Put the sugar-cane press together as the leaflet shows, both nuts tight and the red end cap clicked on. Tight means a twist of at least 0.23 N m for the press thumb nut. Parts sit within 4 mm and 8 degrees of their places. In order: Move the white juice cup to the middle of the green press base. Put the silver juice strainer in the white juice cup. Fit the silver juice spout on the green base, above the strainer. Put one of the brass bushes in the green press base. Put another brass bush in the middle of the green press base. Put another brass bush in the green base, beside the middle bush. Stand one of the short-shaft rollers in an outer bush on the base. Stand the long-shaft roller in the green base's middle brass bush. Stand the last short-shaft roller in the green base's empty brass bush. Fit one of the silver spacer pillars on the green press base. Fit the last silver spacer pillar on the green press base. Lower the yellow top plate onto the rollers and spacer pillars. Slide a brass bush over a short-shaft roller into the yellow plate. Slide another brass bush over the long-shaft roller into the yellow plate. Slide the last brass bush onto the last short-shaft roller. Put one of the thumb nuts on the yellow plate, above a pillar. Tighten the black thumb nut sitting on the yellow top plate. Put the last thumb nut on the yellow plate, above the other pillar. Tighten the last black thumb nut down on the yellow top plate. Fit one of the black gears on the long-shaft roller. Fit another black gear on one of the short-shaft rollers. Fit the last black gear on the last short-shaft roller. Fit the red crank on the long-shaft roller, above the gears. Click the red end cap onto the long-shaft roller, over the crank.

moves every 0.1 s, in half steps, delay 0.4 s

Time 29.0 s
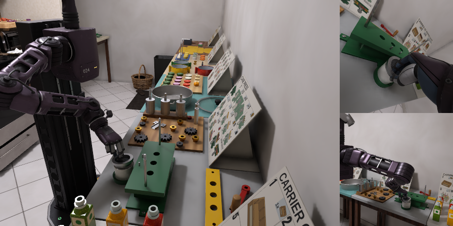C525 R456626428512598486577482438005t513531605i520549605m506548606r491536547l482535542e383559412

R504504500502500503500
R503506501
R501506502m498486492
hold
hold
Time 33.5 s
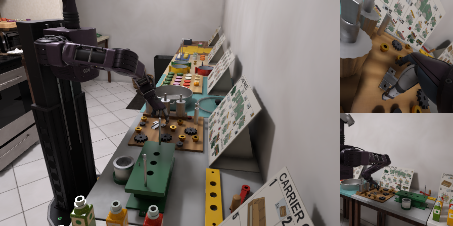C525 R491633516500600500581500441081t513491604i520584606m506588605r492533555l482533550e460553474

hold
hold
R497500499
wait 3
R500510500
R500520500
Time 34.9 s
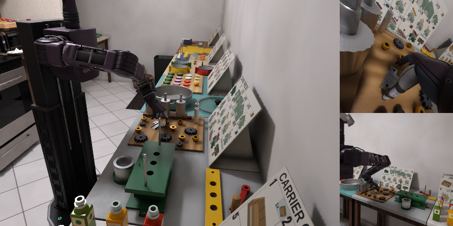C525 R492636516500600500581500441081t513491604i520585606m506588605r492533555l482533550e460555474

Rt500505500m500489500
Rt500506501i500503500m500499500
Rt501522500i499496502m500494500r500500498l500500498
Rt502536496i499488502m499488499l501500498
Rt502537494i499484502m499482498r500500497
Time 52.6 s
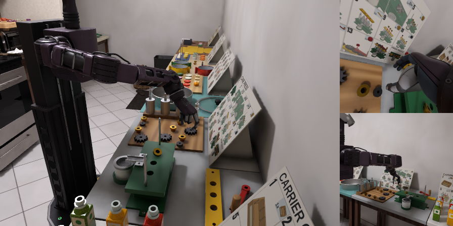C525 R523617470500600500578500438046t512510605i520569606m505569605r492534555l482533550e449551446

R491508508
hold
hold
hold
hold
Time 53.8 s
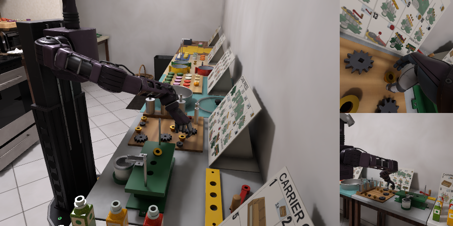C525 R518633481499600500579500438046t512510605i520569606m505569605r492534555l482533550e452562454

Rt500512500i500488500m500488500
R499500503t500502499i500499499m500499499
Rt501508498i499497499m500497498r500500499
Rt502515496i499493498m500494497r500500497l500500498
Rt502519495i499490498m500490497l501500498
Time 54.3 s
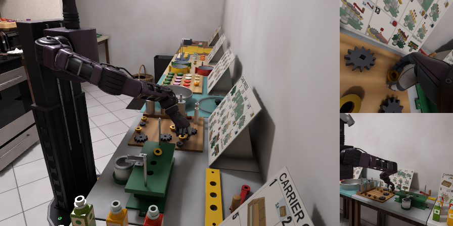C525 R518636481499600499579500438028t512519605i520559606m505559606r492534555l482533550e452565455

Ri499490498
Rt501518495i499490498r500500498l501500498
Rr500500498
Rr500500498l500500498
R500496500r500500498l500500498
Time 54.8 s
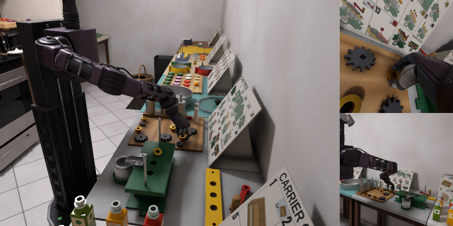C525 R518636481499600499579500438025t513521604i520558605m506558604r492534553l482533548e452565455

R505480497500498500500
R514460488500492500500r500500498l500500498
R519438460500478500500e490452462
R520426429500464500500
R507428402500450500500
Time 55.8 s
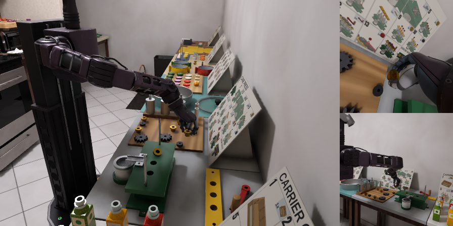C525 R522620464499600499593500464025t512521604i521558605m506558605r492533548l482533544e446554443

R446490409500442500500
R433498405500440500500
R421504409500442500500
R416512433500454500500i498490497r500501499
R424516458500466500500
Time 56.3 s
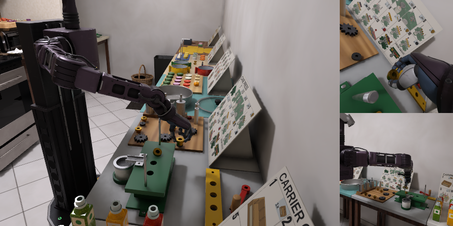C525 R510613433499600499597501525025t513521604i521558605m506558605r492535548l482535543e425550422

R444516486500480500500
R464510502498490501500
R482506505499496503500
hold
hold
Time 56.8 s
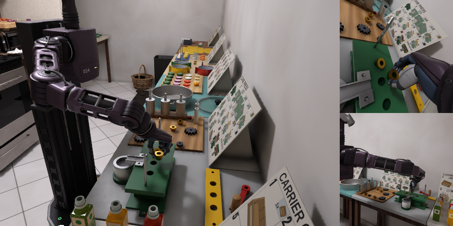C525 R493616417500600500582500557025t513521604i520558605m506558604r491536547l482535543e413557417

hold
hold
R499500503
R499504503499500498500
R499508503
R499510503499500498500t501518495e498502501
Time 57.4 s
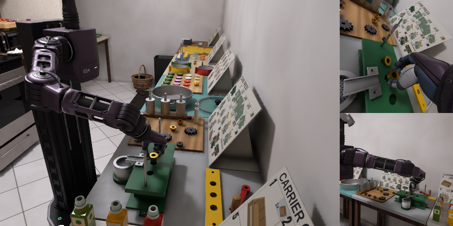C525 R489617417499600500581501559025t513521604i520558605m506558604r491536547l482535543e410558416

R499510503e503500501
R497510504
R499510503
R499510503
R499510503
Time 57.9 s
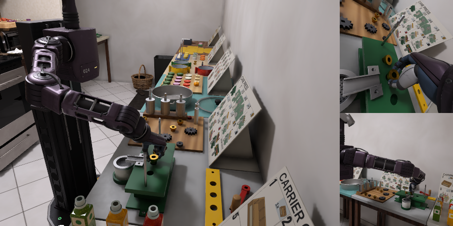C525 R489619417500600499581500559025t513521604i520558605m506558604r491536547l482535543e410559416

R499506503
hold
hold
Rt501512497i499494499m499495499
R499498503t500503500i500499500m500499500
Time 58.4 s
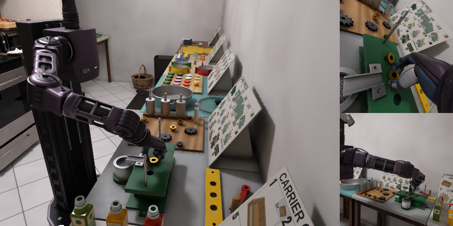C525 R489623417500600499581500559025t513521604i520558605m506558604r491536547l482535543e410560416

Rt500498500i500501500m500501500
Rt500496500i500503500m501503500
Rt500493500i500506500m500507500r500500501l500500501
Rt500493500i500507500m500507500r500500503l501498502
Rt500496500i500505500m500504500r500499503l501498503
Rm500501500r500498505l501498503
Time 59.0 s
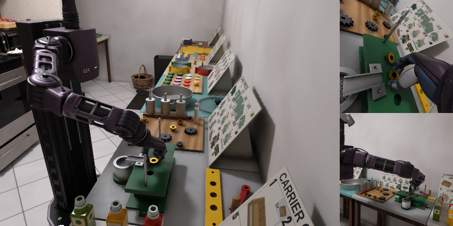C525 R490623418500600499581500559027t512519605i521559605m505559605r491536547l482535543e410560416

Rr500499503l500499504
Rr500500503
R499496503t500498500i499502500m500503500r500500503
R501482502r500500502l500500501
R509468504l500500501
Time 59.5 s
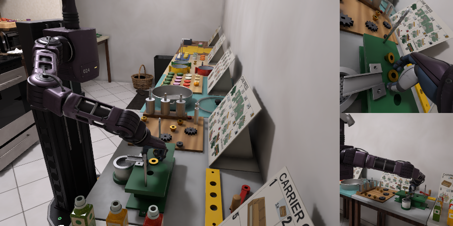C525 R489623417500600499581500559041t512512605i521566605m506566605r492535551l482533546e410560416

R534454520500502500500i500501500r500500501
R558452541500504500500
R565458571500506500500e547474517
R563470595500508500500e550474520
R553484610500508500500e547478522
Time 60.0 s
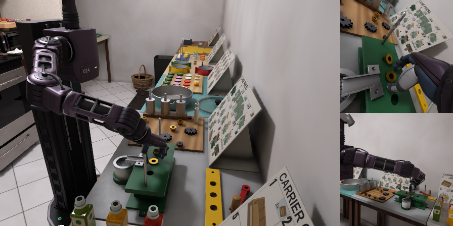C525 R491618418500600499581500559045t512511605i520568605m506568605r492534555l482532549e412558417

R545492617499510498500e545482523
R537502619499510498500e545480527
R532506622500512500500
R527512625502512499500
R522520625502512499500
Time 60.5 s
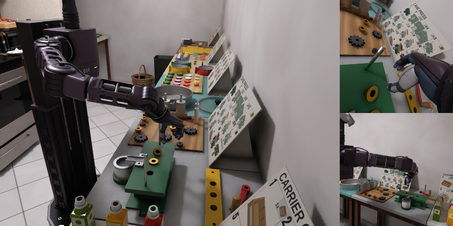C525 R505611437500600500584500555045t512511605i520568605m506568605r492534555l482532550e423553421

R516522622502512499500e555488549
R509528621500510500500
R500536622500510500500
R492542612500510500500
R481548593502508499500
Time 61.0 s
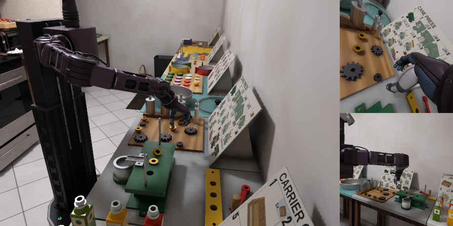C525 R514613468500600499589500546045t512511605i520568605m506569605r492534555l482532550e436548431

R473546570
R472538544
R477526520500502500500
R486514508
hold
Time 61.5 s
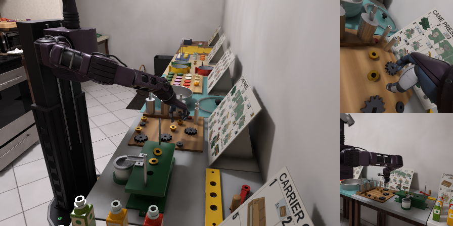C525 R512625499500600500592500538045t512511605i520568605m506569605r492534555l482532550e448555445

hold
hold
hold
R498510501
R498520501
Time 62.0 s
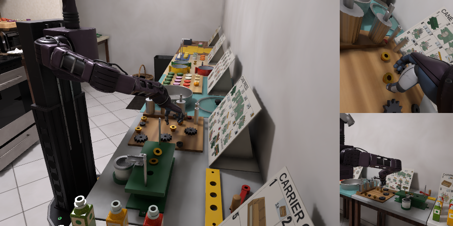C525 R508630503500600500593500537045t512511605i520568605m506569605r492534555l482532550e448559446

R497526502
R497524504
R499518503e504506507
R499510503t500506500i500494500m500494500
R499506503t500512500i500488500m500488500
Rt500512500i500488500m500488500
Rt500502500i500499500m500499500
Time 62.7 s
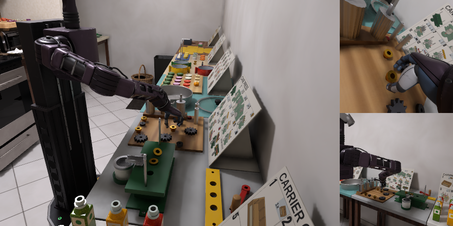C525 R508635503500600500593500537045t512511605i520568605m506569605r492534555l482532550e447563447

Rt501507498i500497499m499497499r500500499
Rt502515496i499494498m499494498r500500497l501501498
Rt502519495i499491498m499491497
Rt501517495i499491498
Rt501518495i499490498m500490497r500500498l501500498
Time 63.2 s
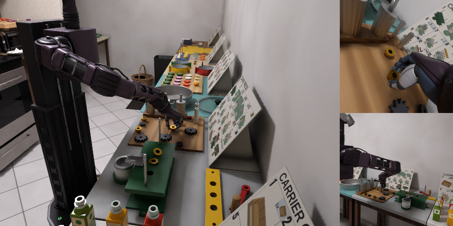C525 R508636503500600500593500537029t512518605i520559606m506560605r492534555l482532550e448563447

Rr500500498
Rr500500498l500500498
R500496500r500500498l500500498
R504480500500502500500
R510458494r500500498l500500498
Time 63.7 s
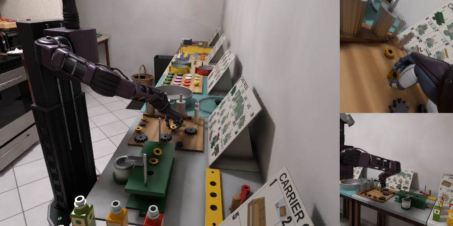C525 R508636503500600500593500537025t513521604i520558605m505559605r492534552l483533547e448563447

R522434474500502500500
R529420449500504500500
R523422423500506500500t500518495r500501499l500501499
R512436404500508500500e470444455
R502452389500508500500
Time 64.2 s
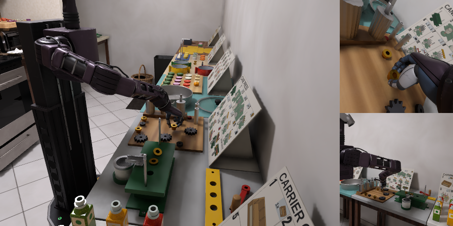C525 R509632502500600500593500536025t513521604i520558605m505559605r492534549l482533544e448560446

R494462384500508500500
R487472383498510501500r499501499l500501500
R483480384498510501500
R478488384500510500500e443494456
R473492382500510500500e445500460
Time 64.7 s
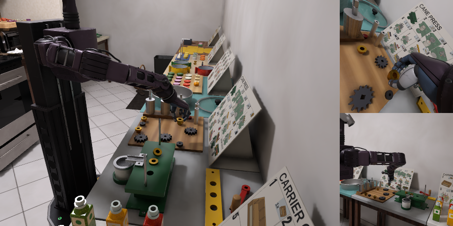C525 R514614477500600500595500531025t512521604i520557605m505559605r492535548l482534543e439545433

R470496382498512501500e445506464
R466500383498510501500
R463504385500510500500
R457508387499510498500
R451514392497508499500t503518494m500490496e453516478
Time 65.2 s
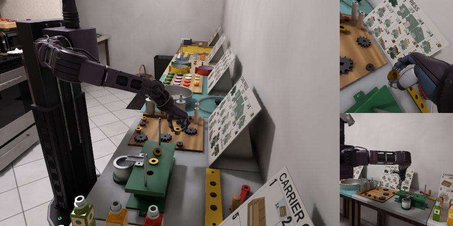C525 R509610446500600500598500522025t511521604i520557605m505559605r491536547l482535543e425545422

R446516400498506501500
R442518418500506500500
R444520442500504500500
R455518468
R467512491498502501500
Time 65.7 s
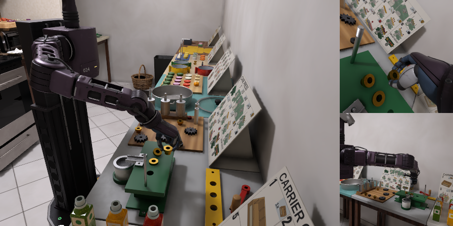C525 R500613418500600500599500514025t511521604i520557605m505559605r491536547l482535543e414549417

R482506501
hold
hold
hold
hold
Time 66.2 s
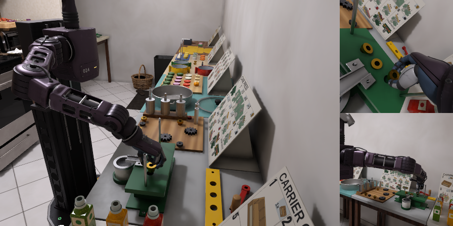C525 R488617404500600500599500511025t513521604i520557605m505559605r491536547l482535543e403552413

R500500504
R500504504502500499500
R498508505
R497510504
R499510503
R499510503t501518495i499490497
R499510503
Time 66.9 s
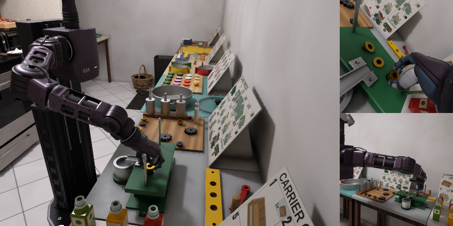C525 R487619404500600500599500511025t513521604i520557605m505559605r491536547l482535543e403553413

R499510503
R497508504
hold
hold
Rt502518495i498492498m500491497
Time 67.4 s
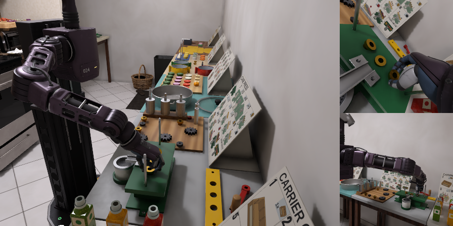C525 R487621405500600501599500511025t512521604i520557605m505558605r491536547l482535543e403554413

R499498503t501509498i499496499m500496499
R499496503t500499500i501500500m500501500
Rt500498500i501502500m500502500
Rt500496500i500504500m500504500
Rt500493500i499508500m500507500r500500501l500499502
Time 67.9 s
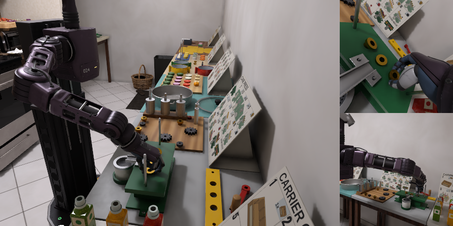C525 R487623405500600501599500511025t512521604i520557605m506559605r491536547l482535543e404555414

Rt501494500m500505500r500499503l501498503
Ri500504500r501497504l501498505
Rt501499500i500501500r500499505l500500503
Rl500500503
Rr500501503l500499502
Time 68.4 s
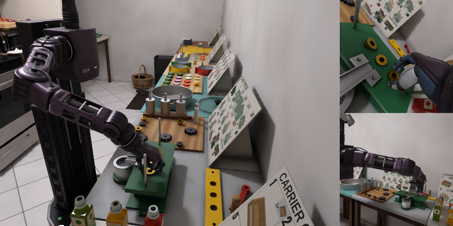C525 R487622405500600501599500511034t512516604i520562605m506563605r491536547l481535543e404555414

R499494503t500494500i500506500m500506500r500500502l501499502
R499474503t500487500i500513500m500513500r500500502
R499448507e488470495
R503418521503502501500r500500501e485456494
R509394541507504501500
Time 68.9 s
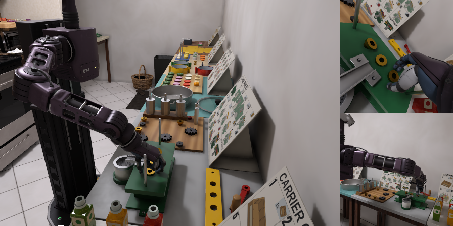C525 R487622405500600501599500511041t513513604i520566605m506566605r491534553l482533549e403555414

R516398569507504501500
R523412593507504501500e506454503
R526436612510504501500e523458508
R529454621513506502500e532464512
R531470627513508502500
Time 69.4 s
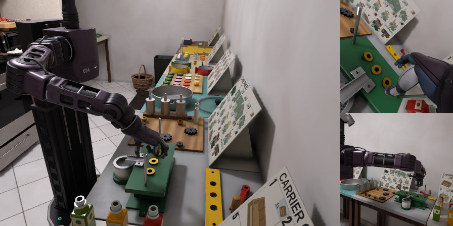C525 R488604410500600504600499509067t513500604i520579605m506579605r492534555l482532550e401544412

R532482629513508499500
R532492629513508499500
R531500632514508501500e564488528
R530506630514508501500e570494534
R530510630515508498500e574500541
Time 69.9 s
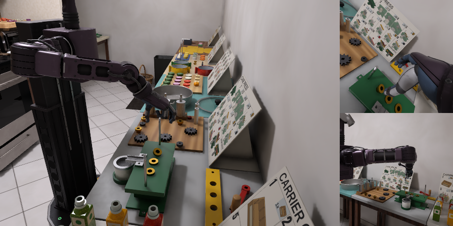C525 R495591440500599512600500503067t513499604i520579605m506579605r492534555l482533550e410536416

R532514629515508498500
R532518629515508498500
R531522627513508499500
R529526628512506498500e573532564
R528530627512506498500e571534573
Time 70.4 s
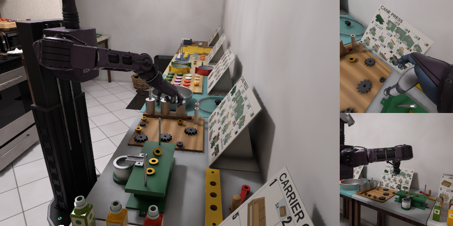C525 R503591471501597523600500497067t513499604i520579605m506579605r492534555l482533550e425534423

R530532626512508498500e564538576
R530536626510508497500
R528538622508506498500
R526538607506504499500
R522538591505502497500e530542577
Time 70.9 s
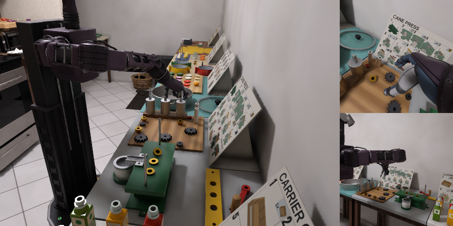C525 R511598507503593536600501490067t513499604i520579605m506579605r492534555l482533550e447543444

R514532561503502498500e518530556
R506526536e507530533
R502516515
hold
hold
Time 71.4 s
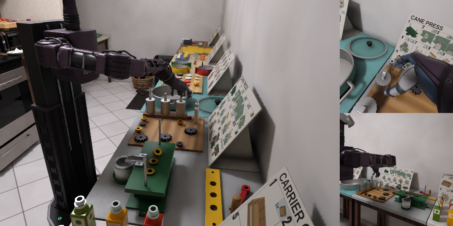C525 R518608536505591541599500486067t513499604i520579605m506579605r492534555l482532550e457554465

hold
hold
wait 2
R500500500
hold
hold
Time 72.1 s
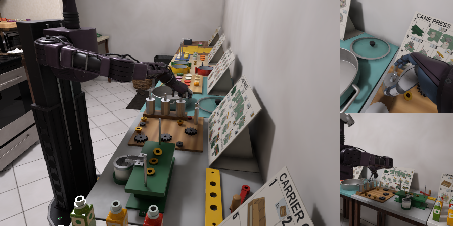C525 R519611538506591542599500486067t513499604i520579605m506579605r492534555l482533550e458557467

R498500501
hold
R498502501
R498510501
R498522501e497528502
R497528502e494538501
R498528501e491540500
R498526501501500497500
R499522503
R498516501e495524503
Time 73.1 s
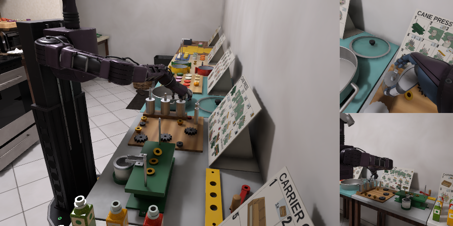C525 R518614538506591542599500486067t513499604i520579605m506579605r492534555l482532550e457560467

R498510501t500508500i500494500m500494500e494524501
R498506501t500514500i500488500m500488500e497516502
R499504503t500513500i500488500m500488500
Rt500512500i500488500m500488500
Rt500500501i500492500m500491500
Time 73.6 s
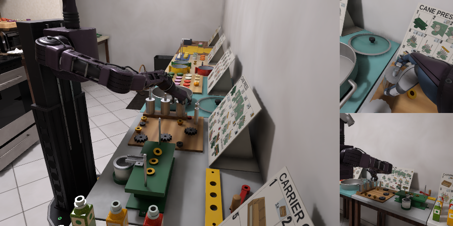C525 R518620538506590542599500486067t513500604i520579605m506579605r492534555l482532550e455568467

Rt501513499i499495500m499495499r500500499
Rt502528494i498489498m499490497r500500497l500500498
Rt503540488i498485497m499486495
Rt503537488l501500498
R500500500t503538488i498481496m500482495r500500498l501501498
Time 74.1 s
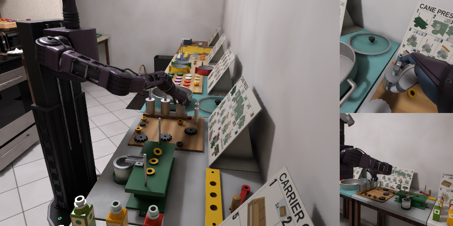C525 R519621538507590542599499486046t513508605i521566606m506566606r492534555l482532550e455570467

Rr500500498
Rr500500498l500500498
hold
R500496500r500500498l500500498
R500480500
R502458499
R510440494m500481494r500501498l500501499
R517432481
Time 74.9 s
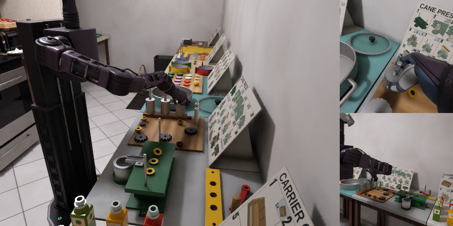C525 R518621538507590542599499486043t513511605i520566606m505567605r492534550l482533545e455570467

R522418453500498500500
R520410429500496500500e490440446
R511410409500496500500e480438431
R500416402500494500500e473442428
R491422399500494500500e462450425
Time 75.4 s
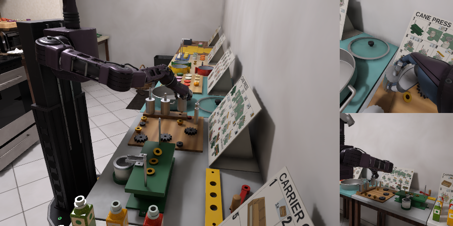C525 R521611536506591542599500486043t511512605i520566606m506567606r492535548l482534544e456564465

R488424397500494500500e456456426
R483430392500492500500
R480438392500492500500
R477444389500492500500
R474448388500492500500
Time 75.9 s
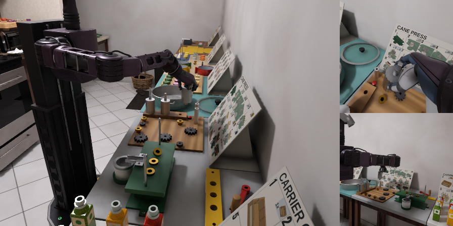C525 R523588511505590542600500490043t511512605i520566606m506567606r492535548l482534544e448548444

R470454386498492501500e445486451
R466460386498492501500t506537488m499481494r500501499l500501499e442492455
R461468386500492500500e445498460
R458480386500492500500e444506462
R456494385500492500500e447512468
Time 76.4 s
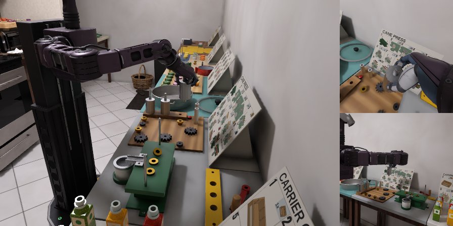C525 R518575484502590543600499497043t511512605i520566606m506567606r492535548l482534544e436544431

R452510391500492500500e449514471
R447538401498494501500e446526473
R445554411498494501500e443530477
R448580433500494500500e451540482
R456590454500494500500
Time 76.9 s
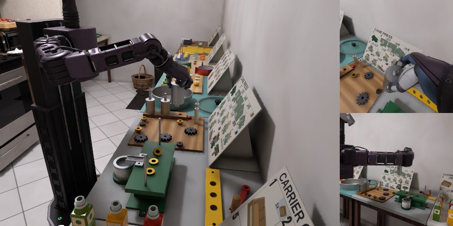C525 R509568453499590543600499504043t512512605i520566606m505567606r492536547l482535543e422544420

R463592475
R472580491498498501500
R479558500
R486536503
R493516504
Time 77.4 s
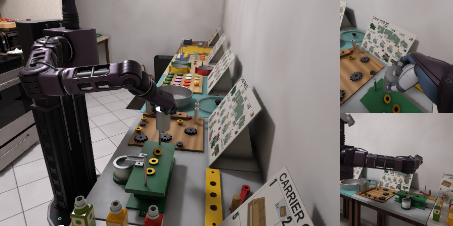C525 R495589431496590542600499510043t512512605i520566606m505567606r492536547l482535543e407555414

hold
hold
hold
hold
hold
